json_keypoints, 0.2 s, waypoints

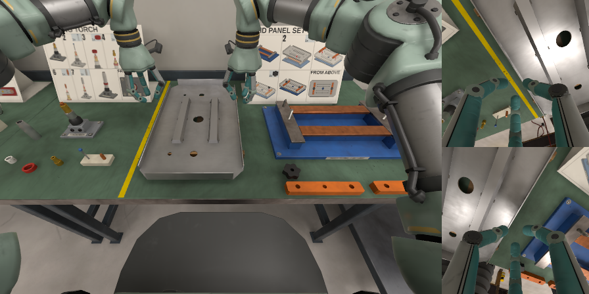R 597 -66 994, 0 0 -100, -1 -100 0, 30, tips 0 -23 147, 20 11 147, -20 11 147. L 599 237 996, 0 0 -100, -1 -100 0, 30, tips 0 23 147, 20 -12 147, -20 -11 147. Base. Head 0 48. Camera 105 1 1295, 66 0 -75, 0 -100 0
{"right": {"points": [596.9, -65.7, 1114.4, 597.4, -40.7, 994.4, 597.1, -90.6, 994.4], "thumb": [0.0, -22.7, 146.8], "index": [20.1, 11.5, 147.0], "middle": [-20.0, 11.4, 146.8]}, "left": {"points": [598.4, 237.6, 1116.2, 598.8, 212.5, 996.3, 599.1, 262.3, 996.2], "thumb": [0.0, 22.9, 146.7], "index": [19.8, -11.6, 147.0], "middle": [-19.8, -11.4, 146.7]}, "base": [0.0, 0.0, 0.000], "head": [0.002, 0.839]}

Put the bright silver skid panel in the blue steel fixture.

{"right": {"points": [608.2, -65.3, 1063.6, 608.2, -40.6, 943.6, 608.3, -90.1, 943.6], "thumb": [0.0, -23.1, 147.1], "index": [20.3, 11.5, 147.0], "middle": [-20.1, 11.4, 146.8]}, "left": {"points": [607.9, 239.8, 1063.5, 608.2, 214.9, 943.5, 608.2, 264.3, 943.4], "thumb": [0.0, 23.1, 146.9], "index": [19.9, -11.7, 147.0], "middle": [-20.0, -11.5, 146.9]}, "base": [0.3, 0.4, 0.000]}
